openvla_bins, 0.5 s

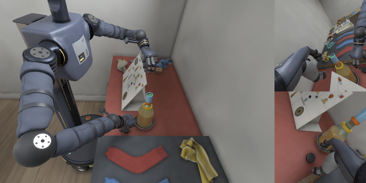R -65 208 854, -4 68 73, 66 -53 54, 68, tips 15 5 124, 24 88 126, 6 89 125, -10 40 66, -21 39 60. L 61 -122 818, 6 95 30, -43 -25 87, 42, tips 15 -18 124, 23 -75 126, 6 -75 125, -10 -40 66, -21 -39 59. Base. Camera 1572, 8 -72 -69

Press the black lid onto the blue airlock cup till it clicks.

126 136 149 118 125 137 181 128 128 128 128 128 128 128 128 128 128 128 128 128 128 128 122 115 151 103 159 138 112 128 128 128 128 128 128 128 128 128 128 128 128 128 128 128 128 128 128
